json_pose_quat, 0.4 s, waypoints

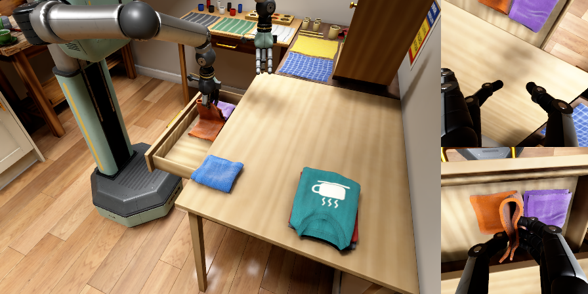R 488 81 812, -1 10 -99, 0 99 10, 4, tips 0 -11 145, 23 12 146, 0 11 146, -23 11 147. L 662 254 941, 10 -18 -98, -32 92 -20, 40, tips 0 30 145, 23 -101 131, 0 -28 147, -23 -102 129. Base. Camera 905 -811 1508, -27 66 -70, 92 38 1
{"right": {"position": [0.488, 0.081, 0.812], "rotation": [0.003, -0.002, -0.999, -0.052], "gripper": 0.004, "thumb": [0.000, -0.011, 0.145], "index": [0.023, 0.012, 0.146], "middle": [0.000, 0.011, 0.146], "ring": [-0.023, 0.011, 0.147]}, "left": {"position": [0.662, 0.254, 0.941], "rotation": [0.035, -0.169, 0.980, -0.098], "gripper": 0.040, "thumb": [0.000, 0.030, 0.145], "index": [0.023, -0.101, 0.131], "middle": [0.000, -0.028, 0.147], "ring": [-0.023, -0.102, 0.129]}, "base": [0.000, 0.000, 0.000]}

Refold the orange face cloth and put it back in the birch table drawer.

{"right": {"position": [0.488, 0.036, 0.775], "rotation": [0.004, -0.003, -0.994, -0.105], "gripper": 0.000, "thumb": [0.000, -0.008, 0.144], "middle": [0.000, 0.005, 0.144], "ring": [-0.023, 0.011, 0.146]}, "left": {"index": [0.023, -0.103, 0.129], "ring": [-0.023, -0.103, 0.129]}}
